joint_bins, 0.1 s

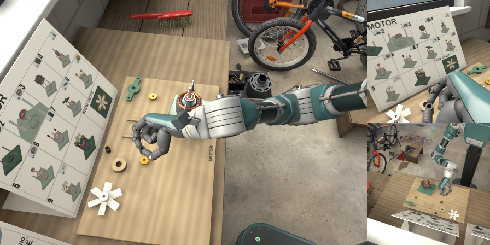R joints 27 20 -41 117 3 -79 95, 558 25 146, 34 58 -74, 85 -52 -1, 3, tips 18 34 106, 19 58 108, 6 44 64, -10 41 58, -22 41 52. Torso joints 765. Camera 365 280 721, 19 -53 -83, -93 -37 3

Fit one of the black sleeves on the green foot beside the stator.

125 143 135 134 143 135 124 1 128 128 128 128 128 128 128 128 128 128 128 128 128 128 128 128
